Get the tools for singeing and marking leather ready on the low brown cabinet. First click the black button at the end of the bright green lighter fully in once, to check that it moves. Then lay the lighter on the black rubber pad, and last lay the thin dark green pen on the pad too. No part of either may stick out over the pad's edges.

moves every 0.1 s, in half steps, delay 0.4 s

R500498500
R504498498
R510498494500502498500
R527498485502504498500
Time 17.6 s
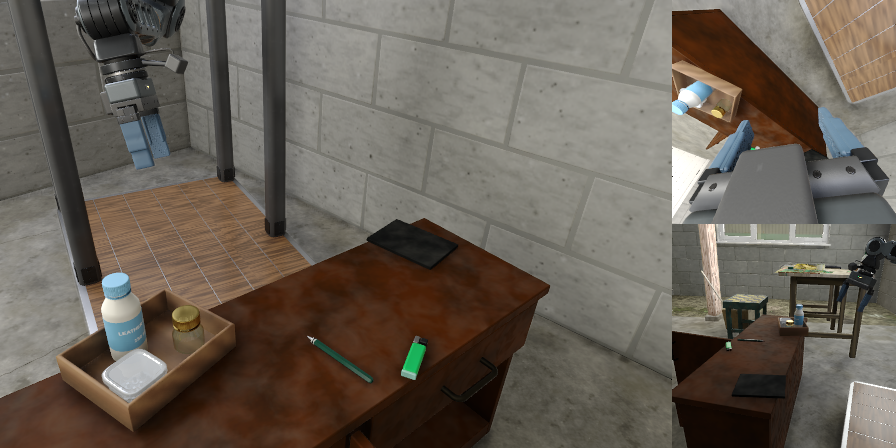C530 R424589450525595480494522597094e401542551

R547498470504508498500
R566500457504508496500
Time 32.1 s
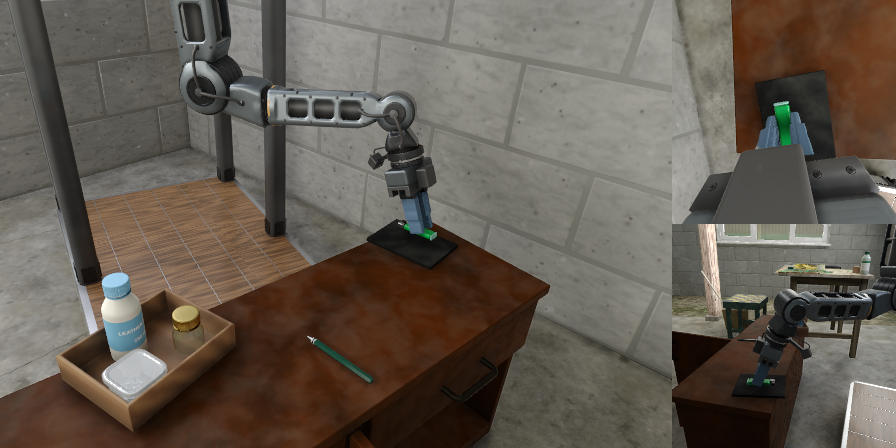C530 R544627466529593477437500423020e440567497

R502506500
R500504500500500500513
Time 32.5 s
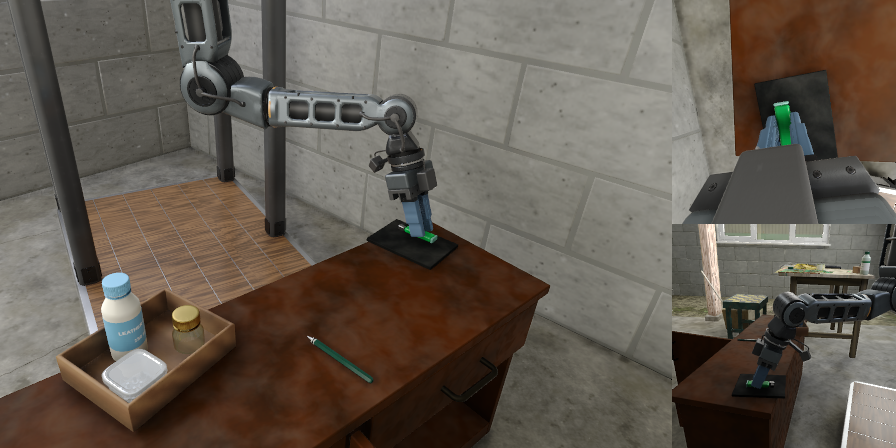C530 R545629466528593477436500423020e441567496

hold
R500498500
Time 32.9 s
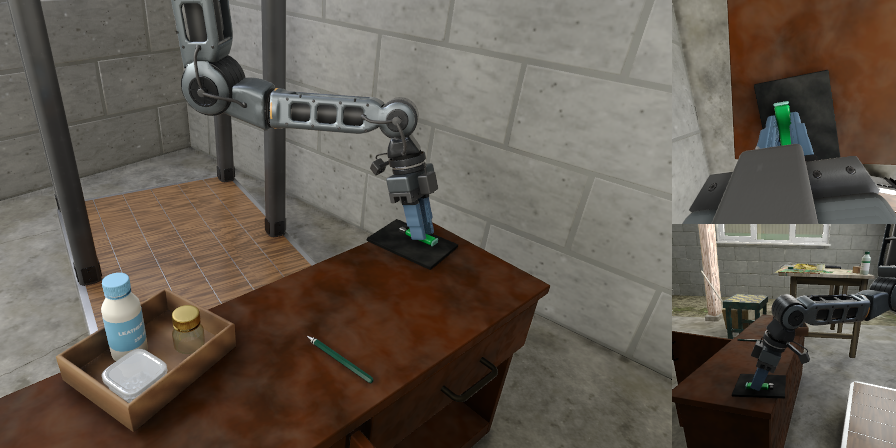C530 R545630466528593477436500423023e442567496

hold
R498486502
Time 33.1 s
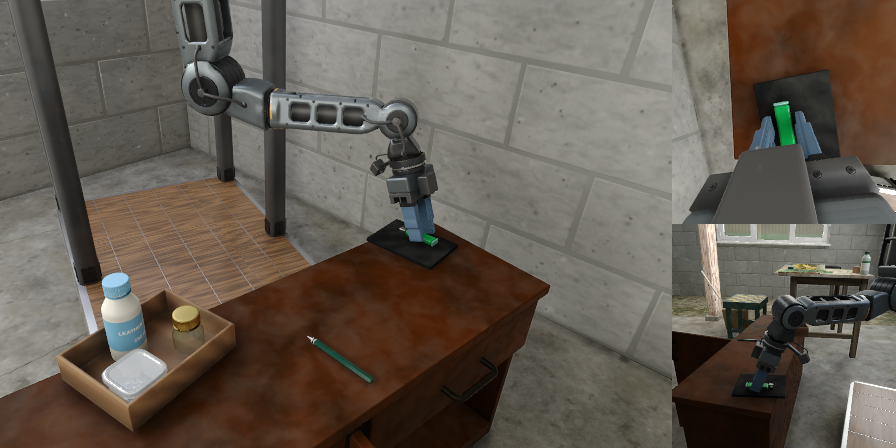C530 R545630466528593477436500423033e442567496

R498474500
R498464498
R494458492
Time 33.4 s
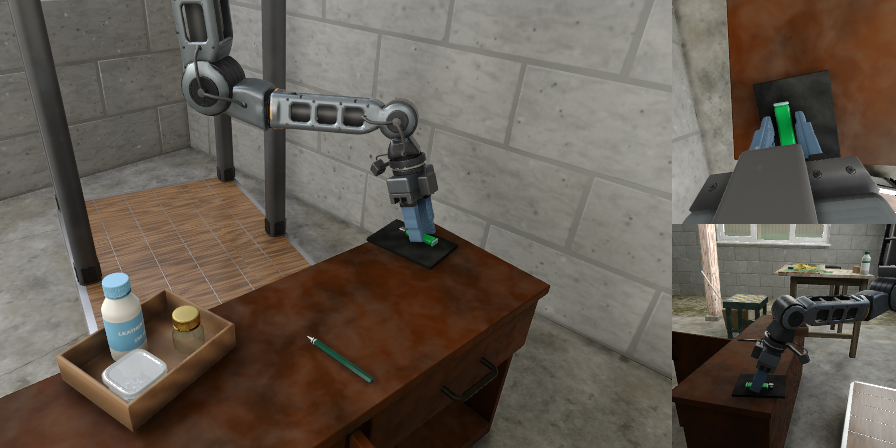C530 R546630466528593477436500423033e442567496

R483462471
R472472447
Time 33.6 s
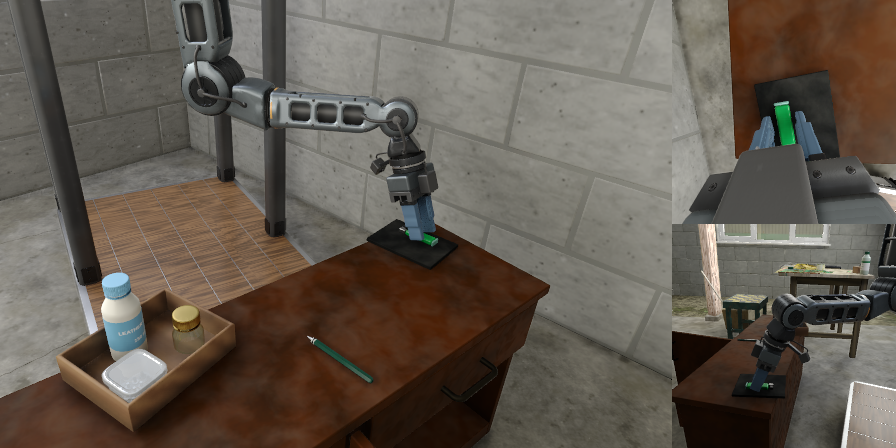C530 R545628466528593477436500423033e441567496

R461484424500502502500
R454492410
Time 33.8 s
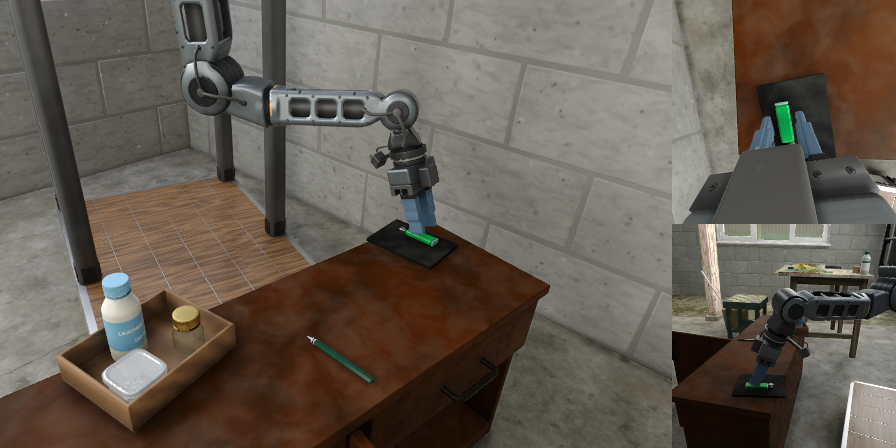C530 R545623465528593477436500423033e441567497

R450496404
R448496402
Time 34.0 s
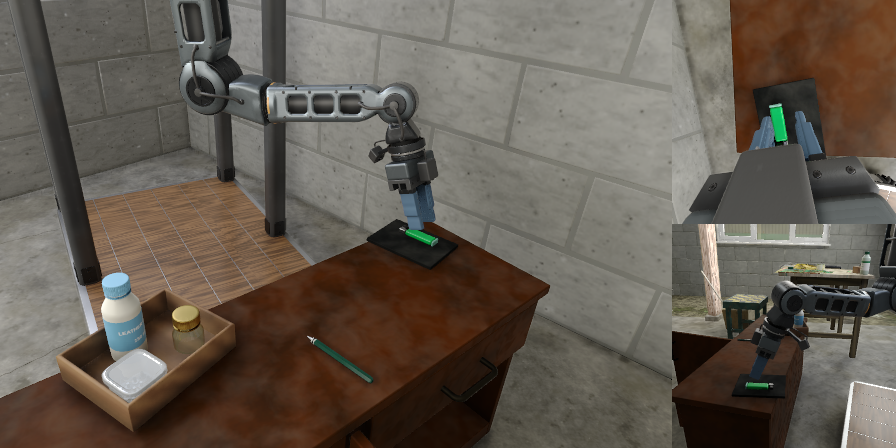C530 R542621459528593477436500423033e440567497

R448496402500502500500
R448496402
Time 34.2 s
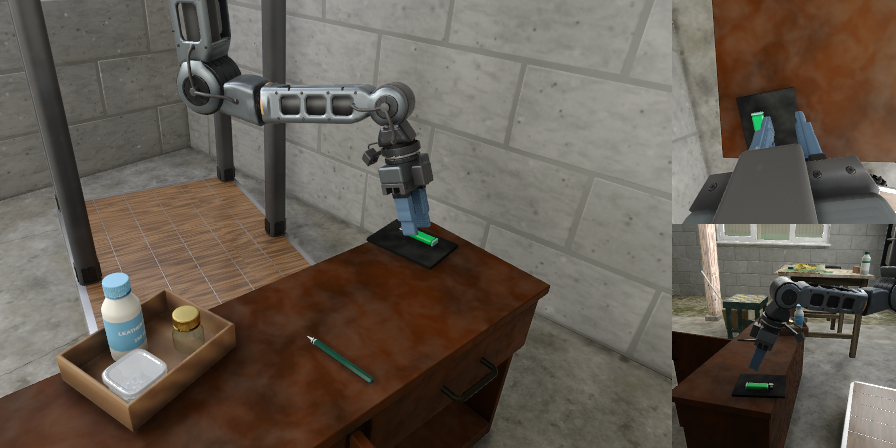C530 R537620449527593477435500424033e439567497

R450496404
R450496402
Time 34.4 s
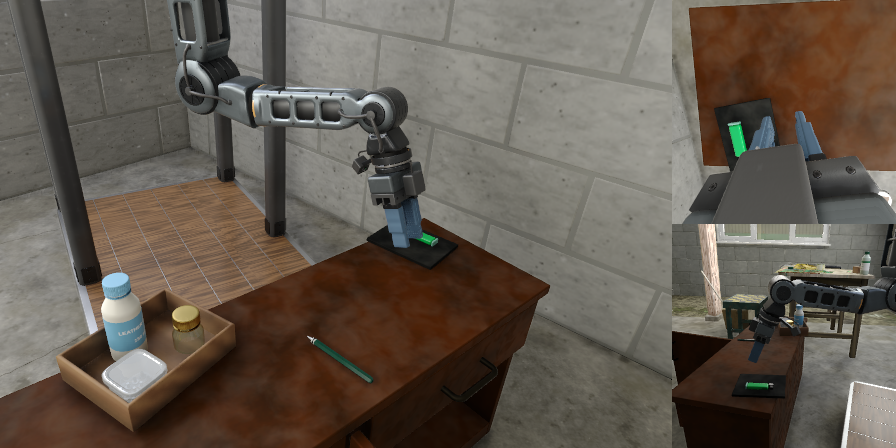C530 R532620439527593477436500424033e439567497

R450498402
R448500404500502500500
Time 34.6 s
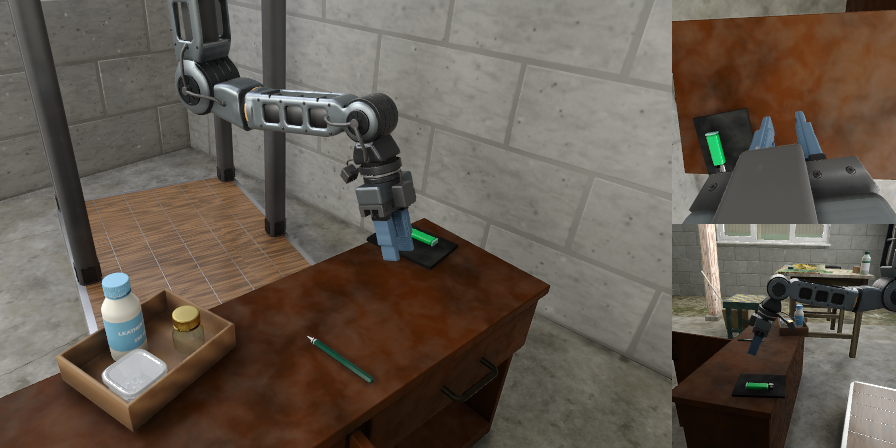C530 R527620428527593477435500424033e439567495

R448504402
R450512402
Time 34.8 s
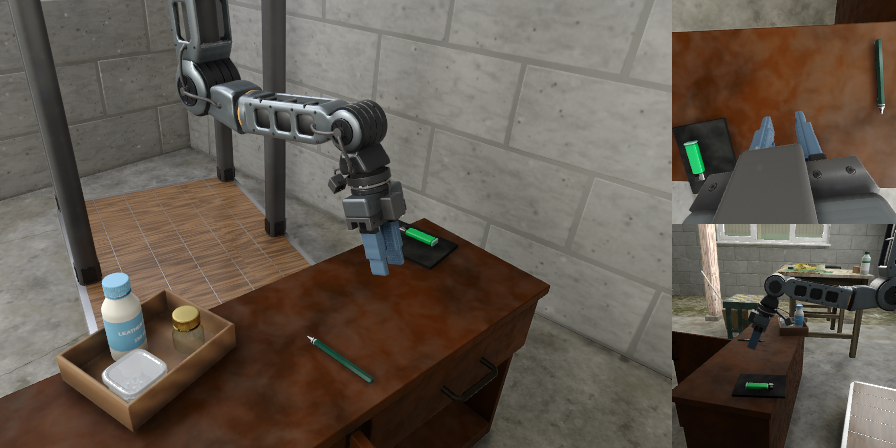C530 R521620417527593477435500424033e441567492

R454518412498502500500
R461518426
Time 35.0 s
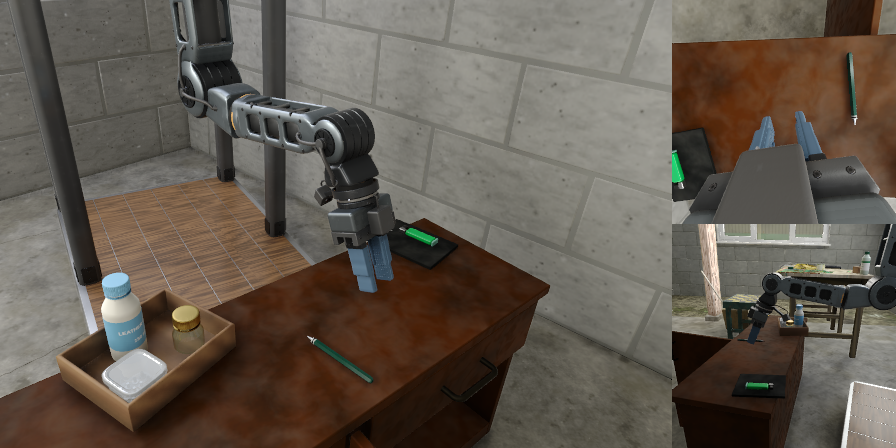C530 R516621407527593477435500424033e442567488

R474514451
R485508473
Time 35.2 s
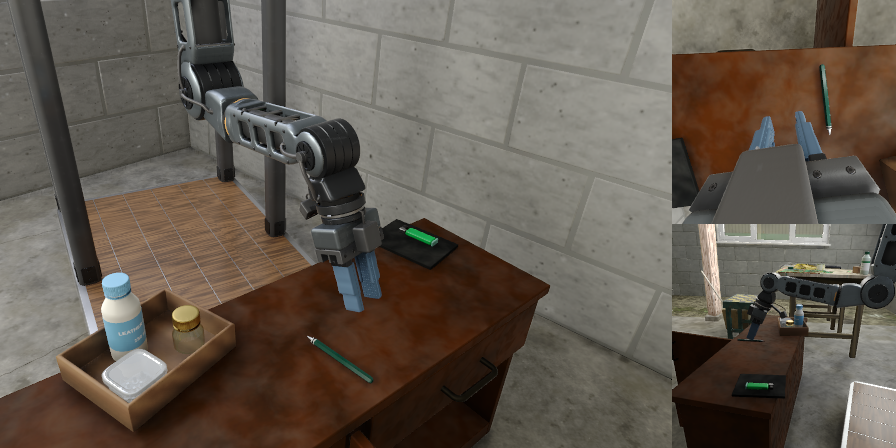C530 R511622396527593477434500425033e444566482

R494502492
R498498498
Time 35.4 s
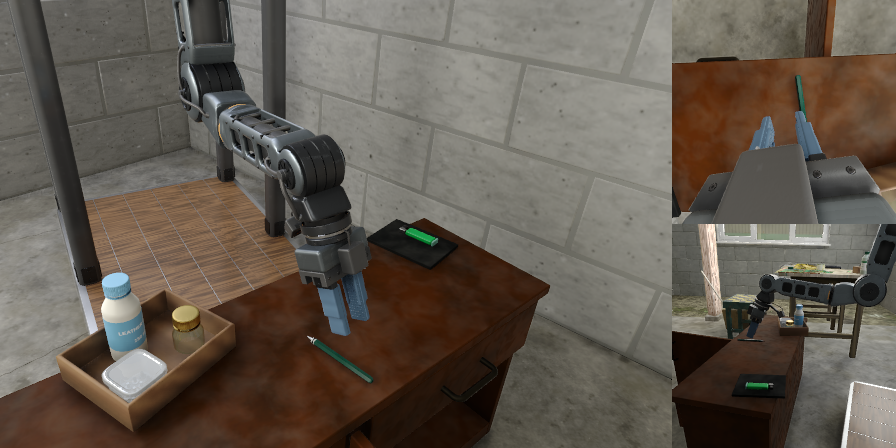C530 R506625387527593476434500425033e445566478

hold
hold
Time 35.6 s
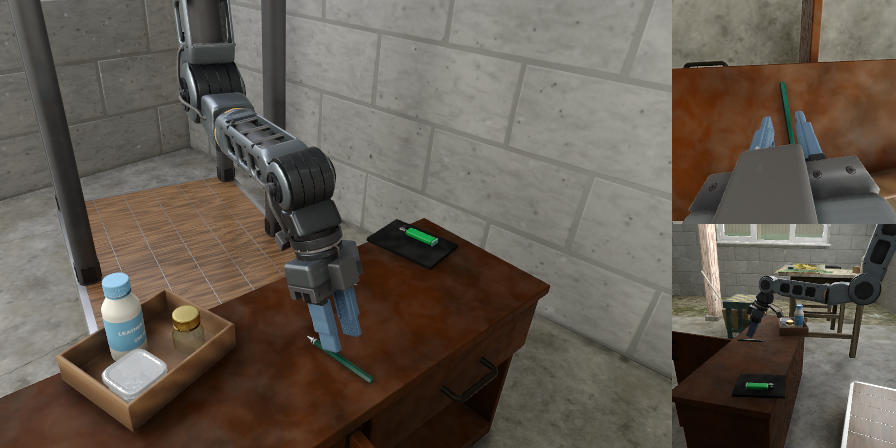C530 R505626384527593476434500425033e445565476

hold
hold
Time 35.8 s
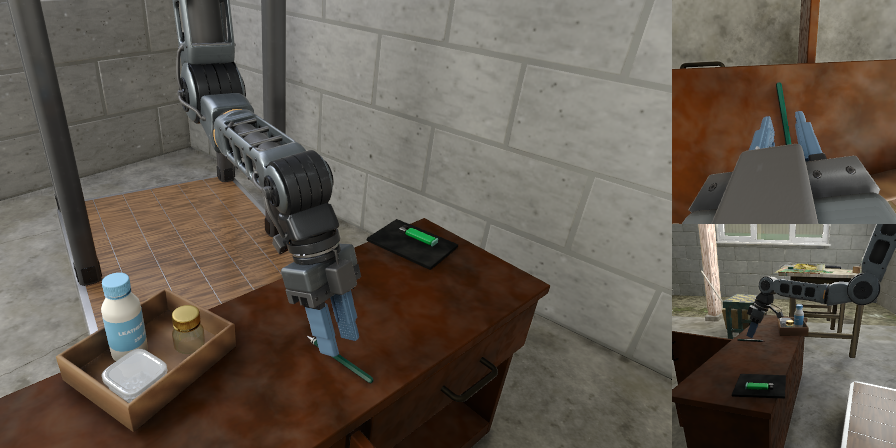C530 R504626384527593476434500425033e445565476

hold
R502496502
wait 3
R506502494500502500500
R512508491500504500500
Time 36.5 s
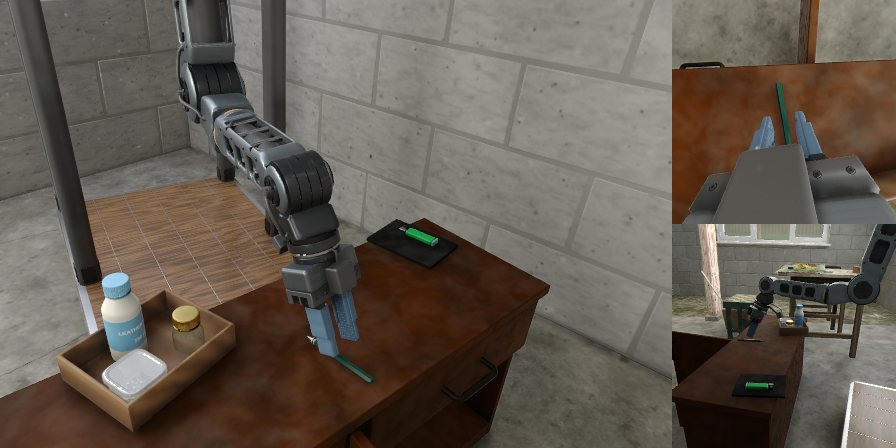C530 R505626384527593476434500425033e445565476

R510516490
R506524496
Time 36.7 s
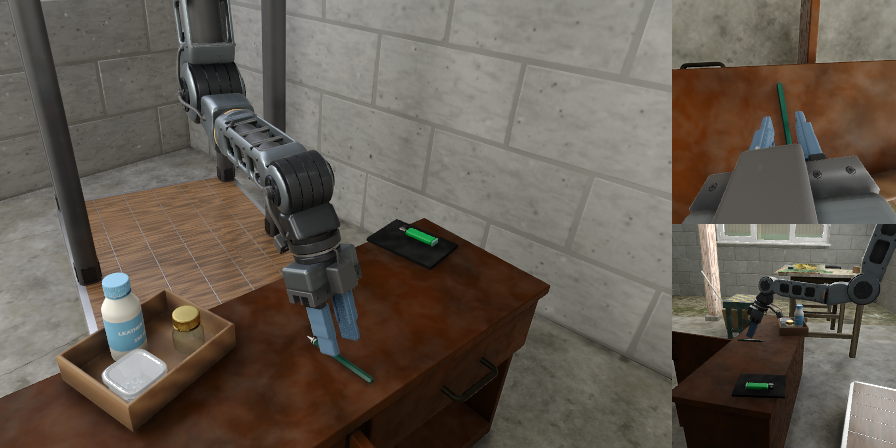C530 R505626384527593476434500425033e445565476

R502520498
R500510500
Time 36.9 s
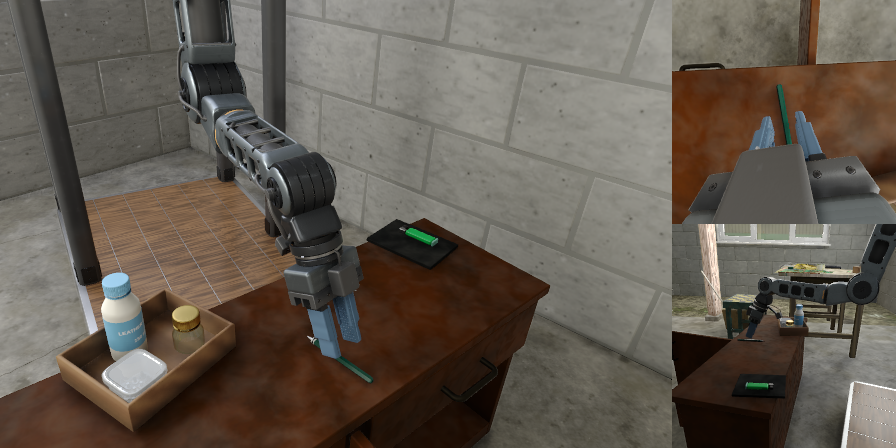C530 R506627383526593476433500426033e446565474

hold
hold
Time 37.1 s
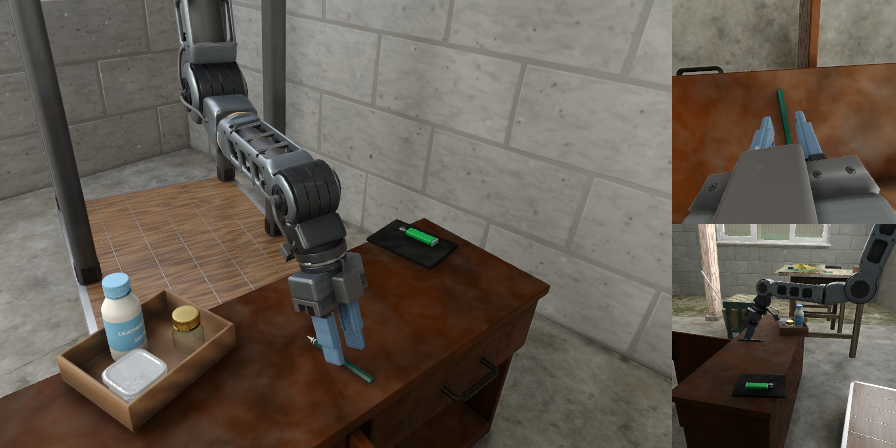C530 R507630382526593476432500426033e447565473

R500496500500500500474
hold
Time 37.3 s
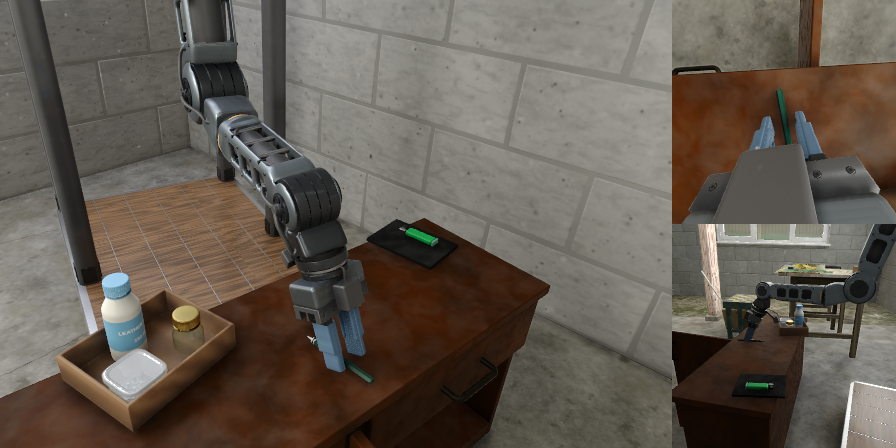C530 R507632382526593476432500426033e447565473

hold
hold
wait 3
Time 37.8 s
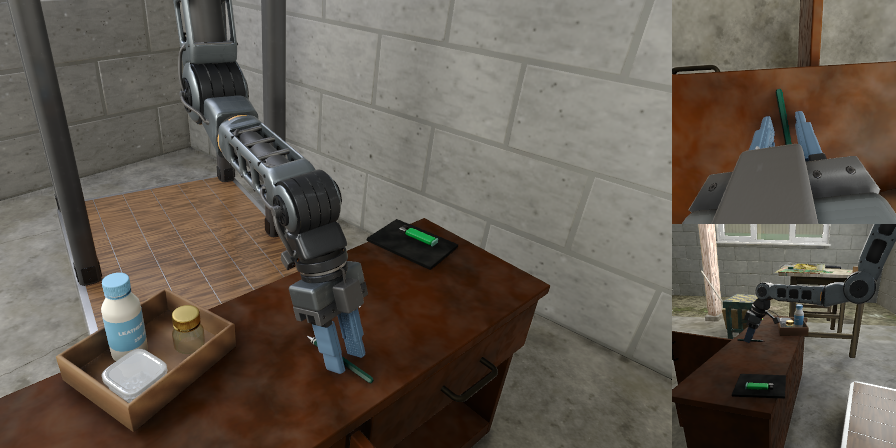C530 R507632382526593476432500426033e447564473

hold
hold
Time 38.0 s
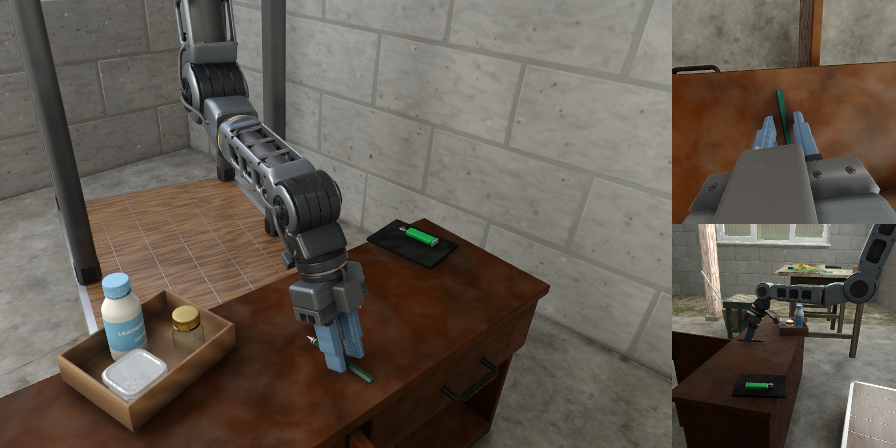C530 R507632382526593476432500426019e447564473

hold
R498488502
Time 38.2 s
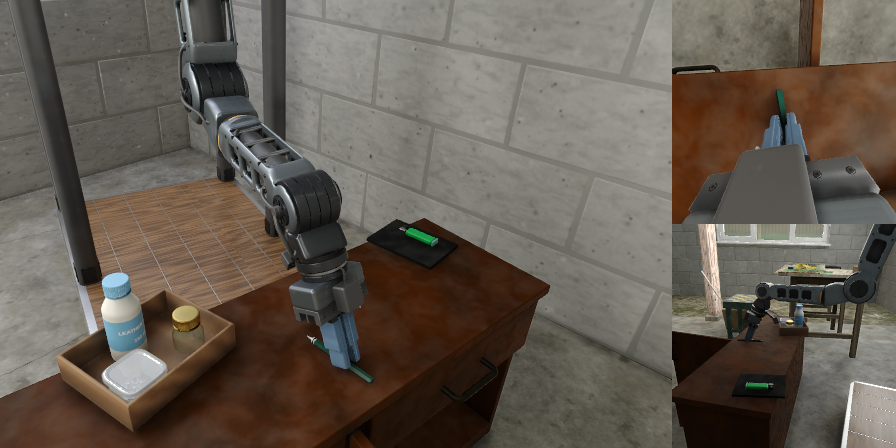C530 R507632382526593476432500426008e447564473

R500476504
R505464512
R511458528
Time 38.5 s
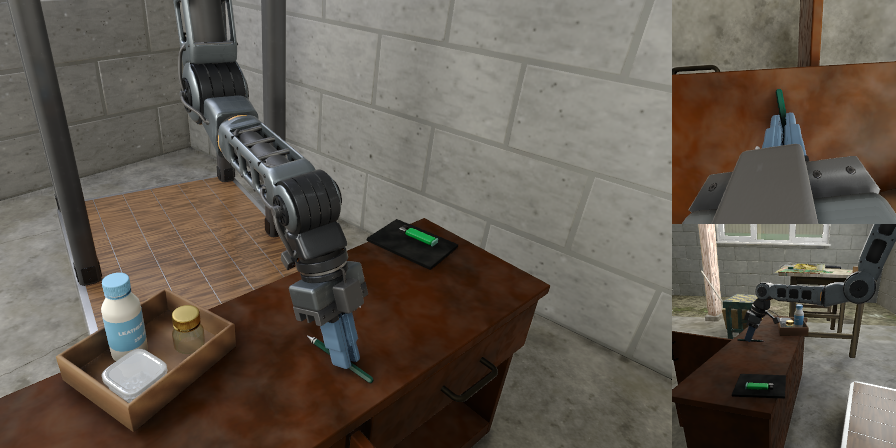C530 R507632382526593476432500426008e447564473

R522464553
R533472575500498500500
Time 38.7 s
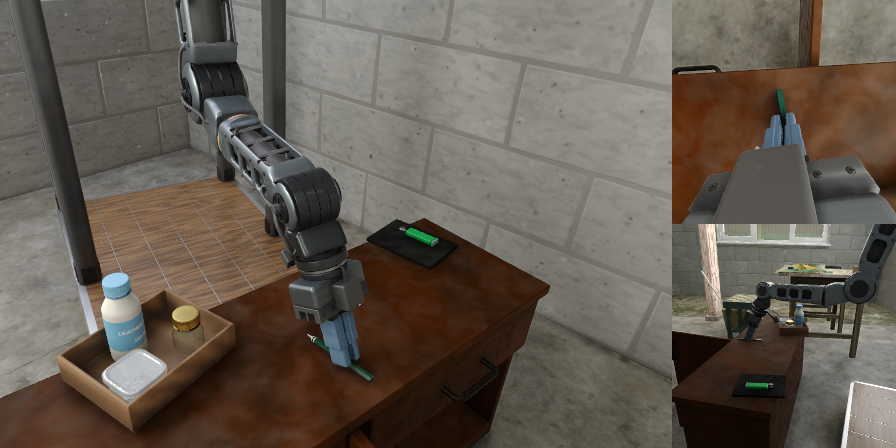C530 R507630382526593476432500426008e447565473

R540484590
R542494594500498500500
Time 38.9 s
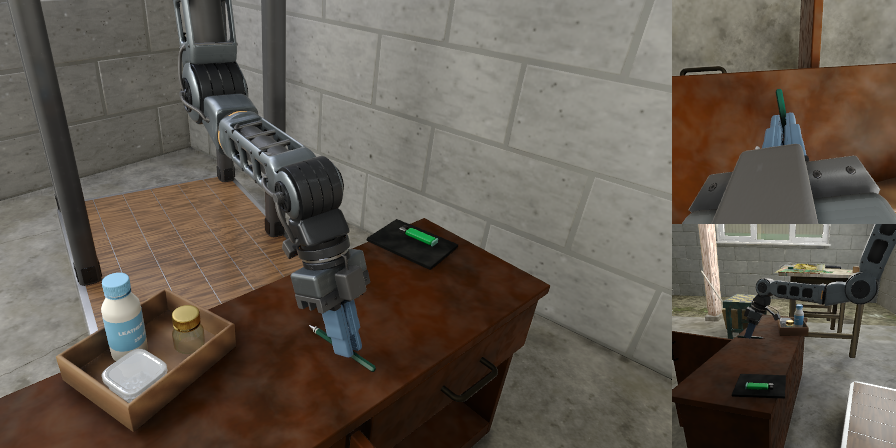C530 R508626385526593476432500426008e446565475

R542498598
R542498598500498500500
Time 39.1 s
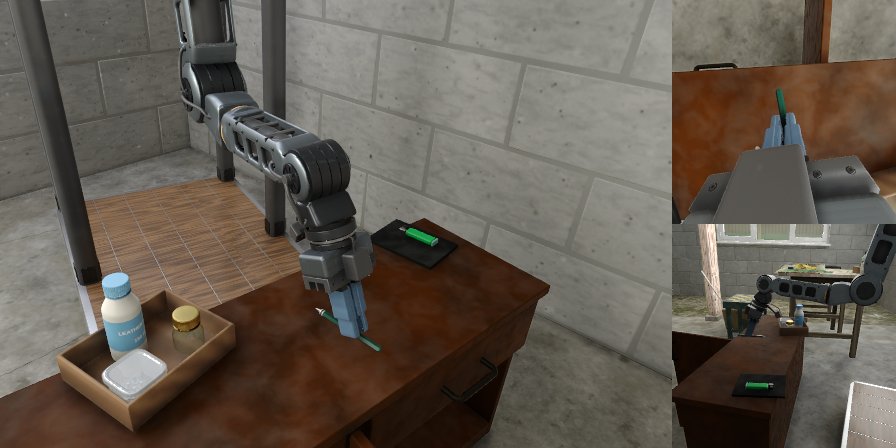C530 R512623393526593476433500426008e445566480

R542498598
R542498594502498500500
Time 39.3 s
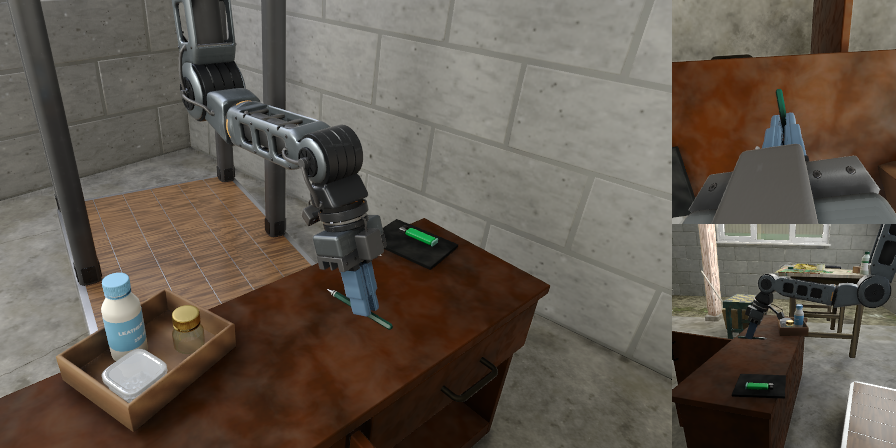C530 R516622403526593476433500426008e443567485

R542498594
R542500598500498498500
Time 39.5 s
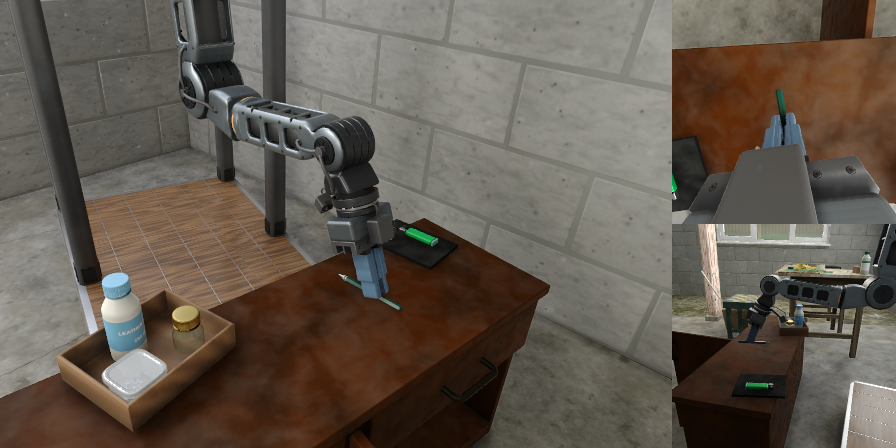C530 R521622414526593476434499425008e441567490

R542502598
R542506594500498500500
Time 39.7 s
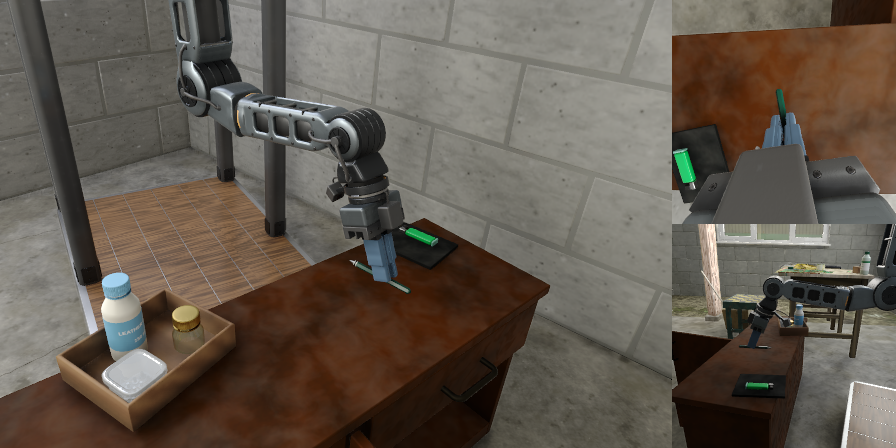C530 R525622424526594476434500425008e440567493

R538510586
R531510573500498500500
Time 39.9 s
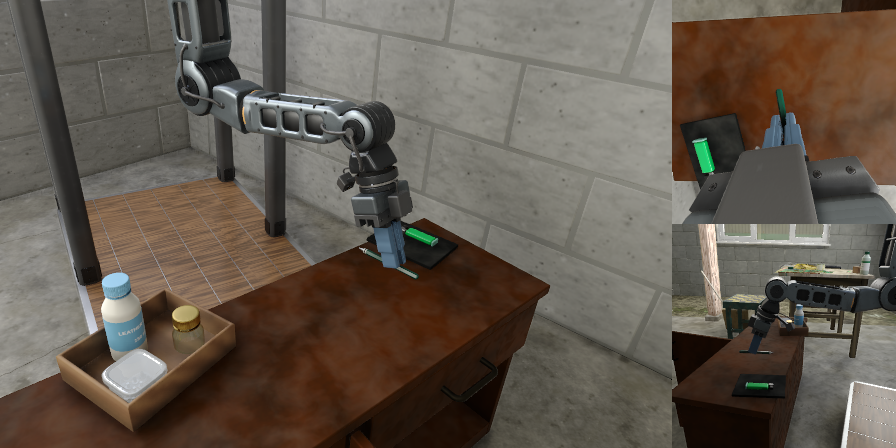C530 R530622435527593477435500424008e439567496

R522506551
R511502526
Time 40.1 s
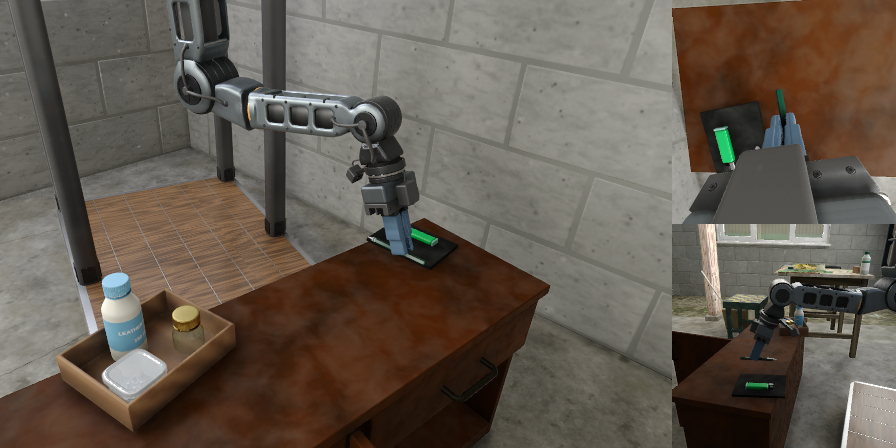C530 R534623445527593477435500424008e438567498

R504500510
hold
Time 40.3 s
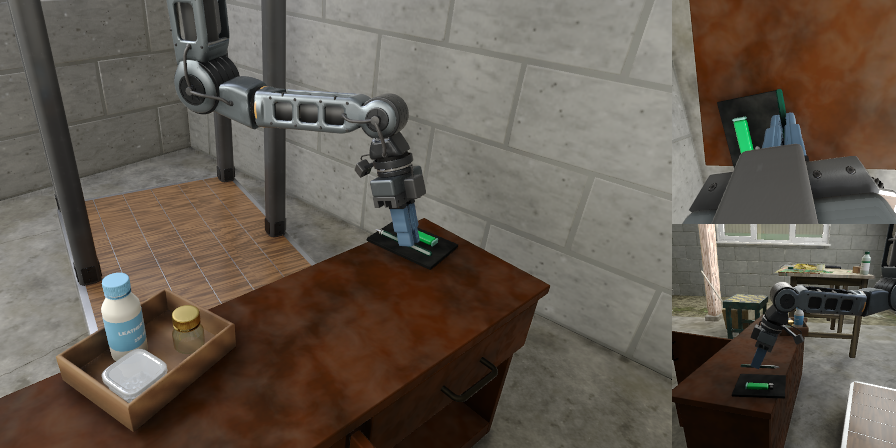C530 R538625453527593477435499424008e438567498

hold
hold
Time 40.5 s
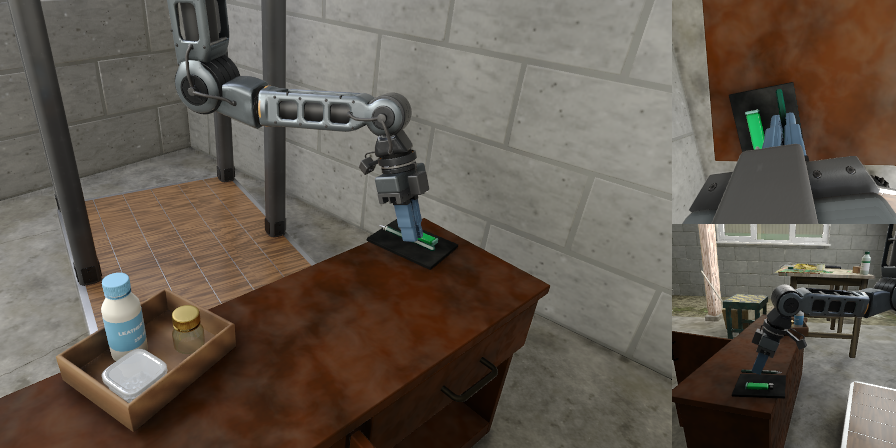C530 R539626456527593477436499423008e439567498

hold
hold
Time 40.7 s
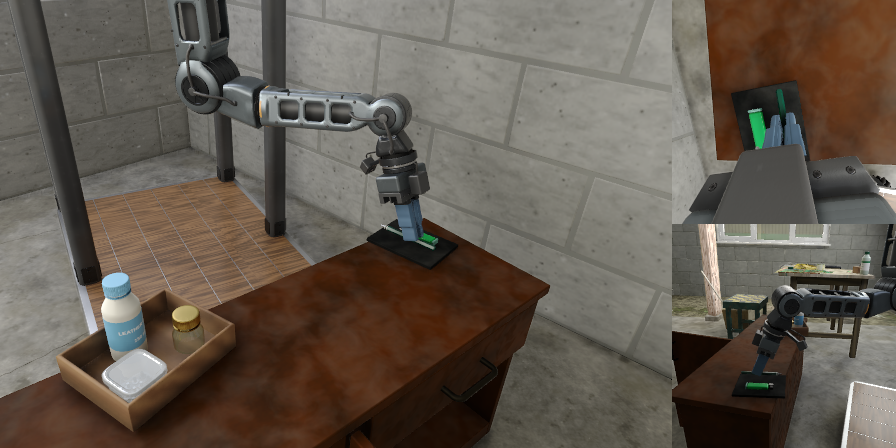C530 R539626457527593477436500423008e439567498

R498498500
hold
R498496500
R498496500
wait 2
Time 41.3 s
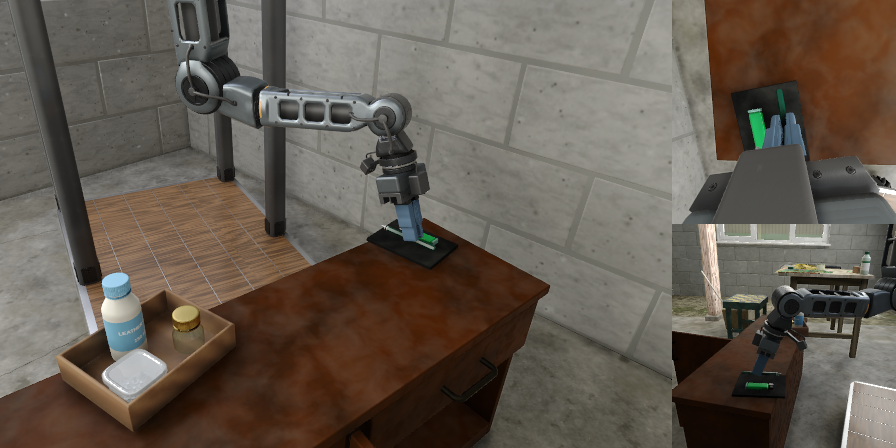C530 R539626457527593477436500423008e439567498

R500502502
R500510502500498500500
R498514502
R498512500
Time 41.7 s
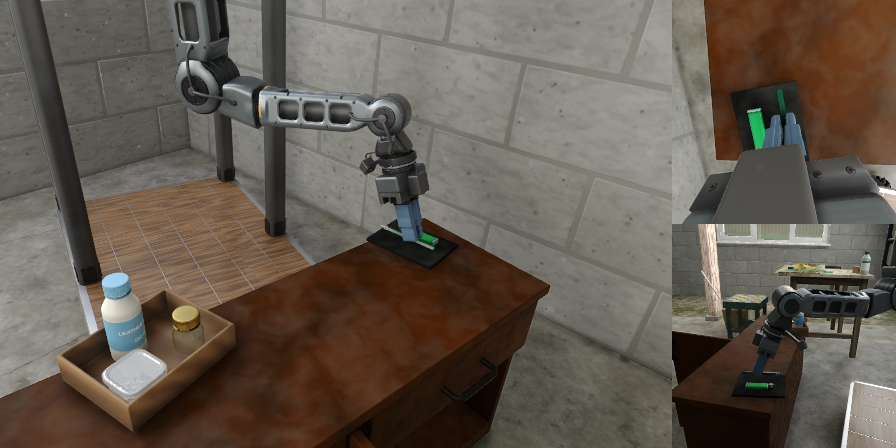C530 R539626456527593477436500423008e439567498

R498508500
R500504500500500498512
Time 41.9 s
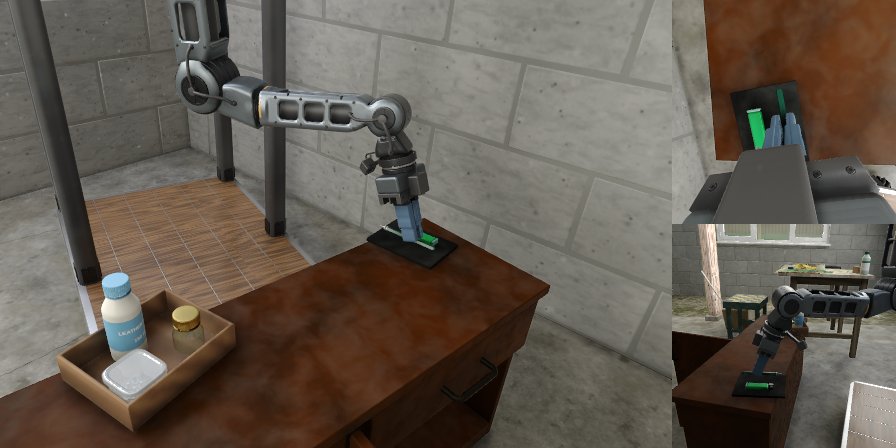C530 R539627457527593477436500423008e439567498

R500500502
hold
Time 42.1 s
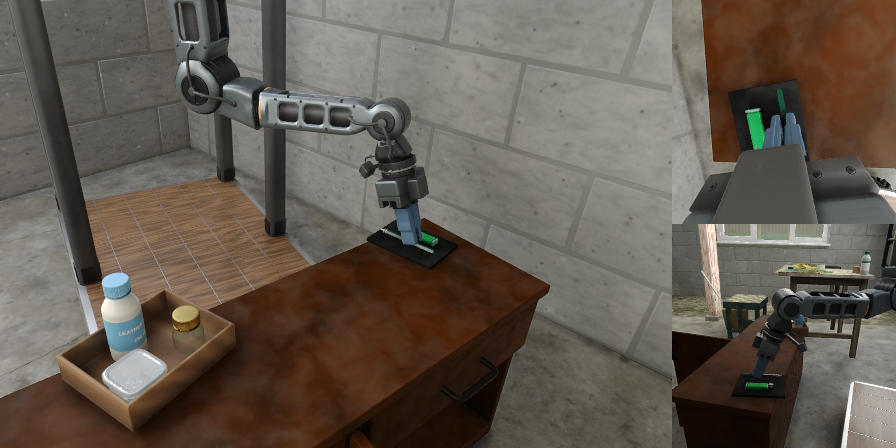C530 R539629457527594477436500423008e439567498

hold
R500498500
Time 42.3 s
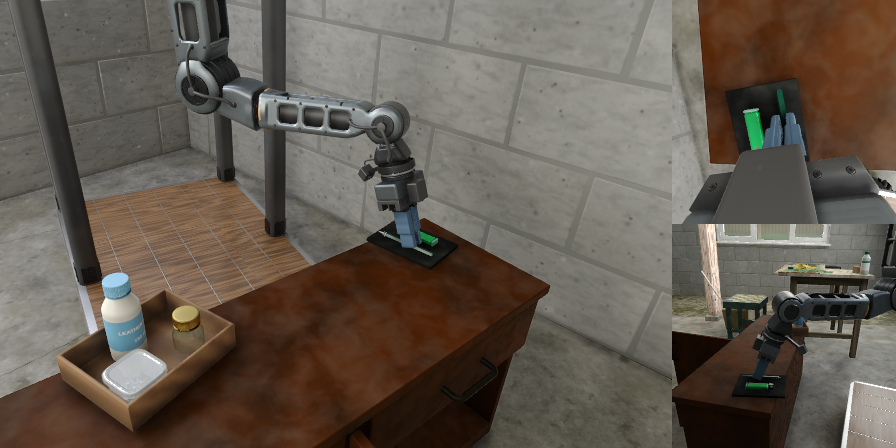C530 R539630457527593477436500423008e439567498

hold
hold
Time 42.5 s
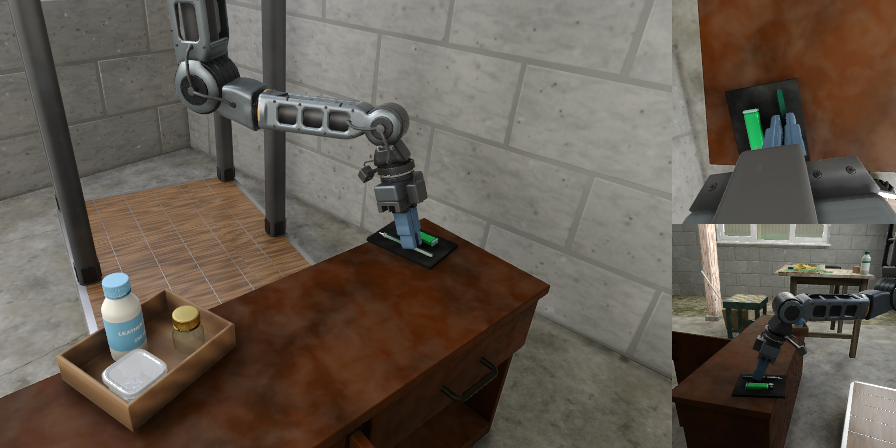C530 R539630457528593477436500423008e438567498

hold
R498486502
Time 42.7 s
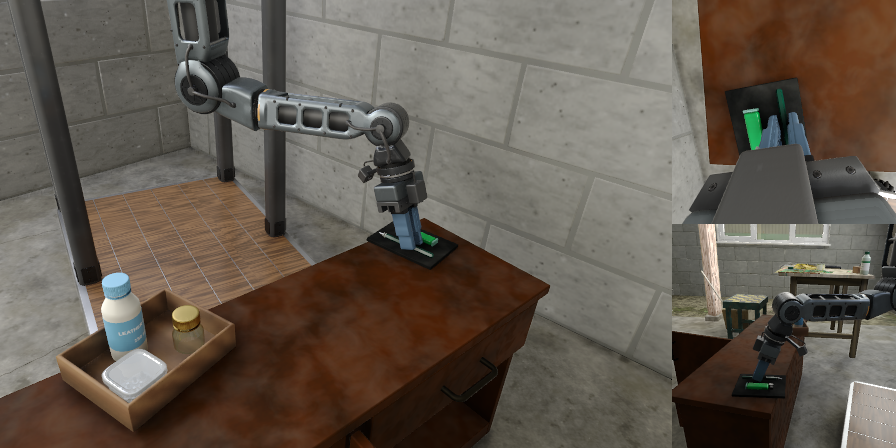C530 R539630457528593477436500423020e438567498

R498472502
R494442506
R488414509
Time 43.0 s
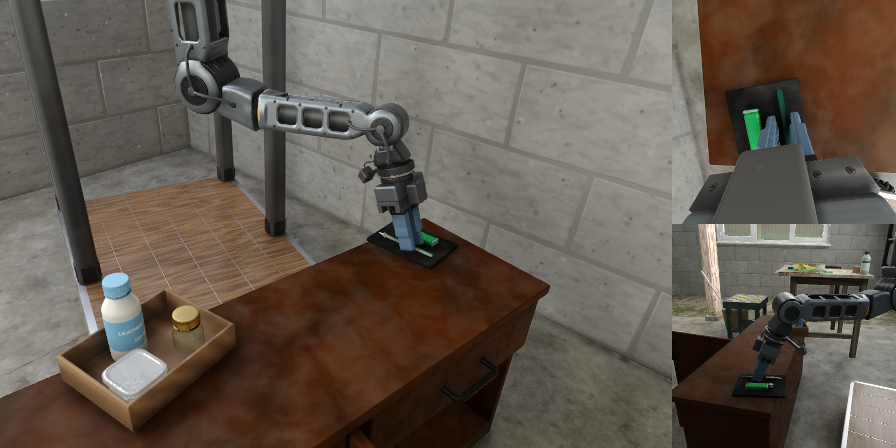C530 R539630457528593477436500423020e438567498

R481400515
R477406519
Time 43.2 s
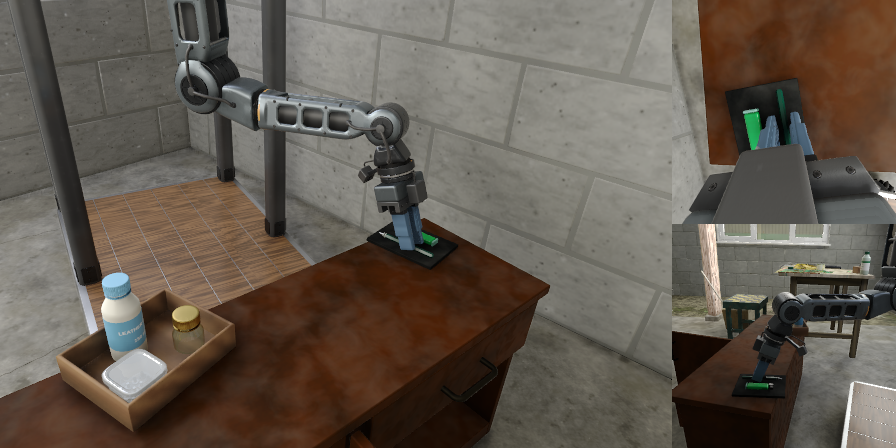C530 R539629457528593477436500423020e438567499

R481434515
R490462510
